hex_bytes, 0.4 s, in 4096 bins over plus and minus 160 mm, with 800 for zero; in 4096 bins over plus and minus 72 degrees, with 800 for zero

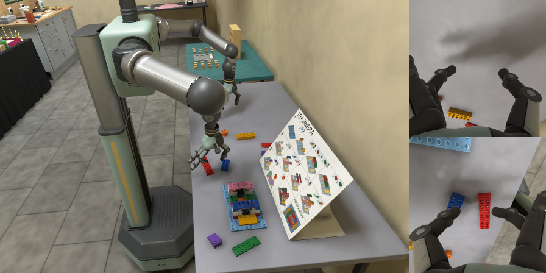R -6 734 879, -1 100 0, -96 -1 -29, 53, tips 0 -40 139, 23 100 132, 0 30 131, -23 99 132. L 103 738 1389, 0 100 1, 89 0 46, 76, tips 0 48 145, 23 -102 129, 0 -46 146, -23 -101 131. Base. Camera 1558, -3 57 82, 100 6 0

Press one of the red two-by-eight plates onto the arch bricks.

5F88A489A8077F97F3B878008387FE8007EC80C8007BD7E78007F480A800800800800800800655800800800800800800800800800800800800800800800
